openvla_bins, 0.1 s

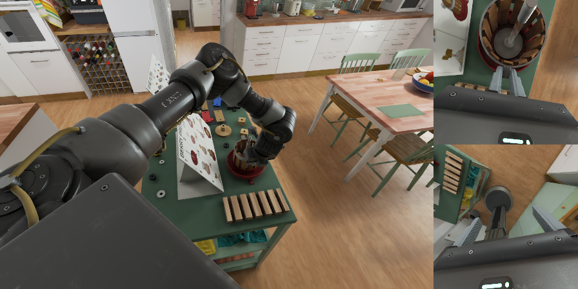R 338 167 174, 0 69 73, 78 45 -43, 110. L 153 71 773, -6 40 92, 98 -13 12, 16. Base. Head 38 46. Camera 735, 0 -69 -72

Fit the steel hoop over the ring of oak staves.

128 128 128 128 128 128 255 128 128 128 128 128 128 0 128 128 128 128 128
